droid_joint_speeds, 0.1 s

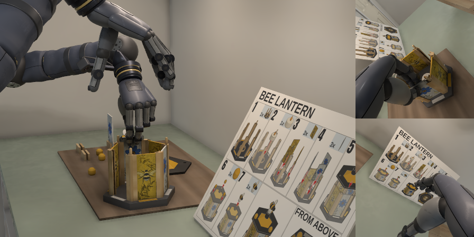R joints 76 52 -42 107 -117 101 -140, 554 -279 314, 0 0 -100, 100 0 0, 96, tips 15 -12 123, 21 106 124, 4 106 125, -13 107 122, -28 104 102. L joints 70 25 -60 67 96 -75 -52, 618 68 128, 1 -7 -100, -8 99 -7, 0, tips 15 -40 124, 24 -53 125, 6 -54 125, -10 -43 56, -22 -42 51. Torso joints 637. Camera 386 -1223 470, 25 94 -22, 97 -26 -1

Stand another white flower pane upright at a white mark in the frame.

[0.00, 0.00, 0.00, 0.00, 0.00, 0.00, 0.00, 0.00, 0.000, 0.000, 0.000, 0.000, 0.000, 0.000, 0.000, 0.000, 0.000, 0.000, 0.000, 0.000, 0.000, 0.000, 0.000, -0.05, 0.00, 0.00, -0.01, -0.02, 0.03, -0.05, 1.00, -0.003, 0.027, 0.012, 0.000, 0.000, 0.000, 0.005, -0.008, 0.015, 0.000, 0.000, 0.000, 0.000, 0.000, 0.000, 0.000]
